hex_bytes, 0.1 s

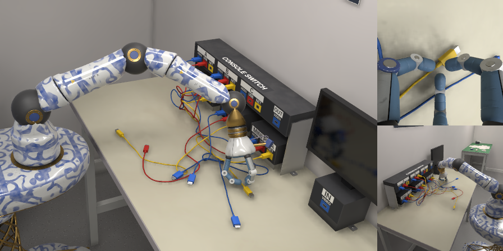R 236 892 1092, 21 86 -46, -61 -25 -75, 18, tips 0 -17 132, 15 8 133, -15 9 132. Base. Camera 909, 4 53 84, 100 -7 0

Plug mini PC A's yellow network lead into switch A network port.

7F67FF82D800800800DF5800800800800800800800800800800800800
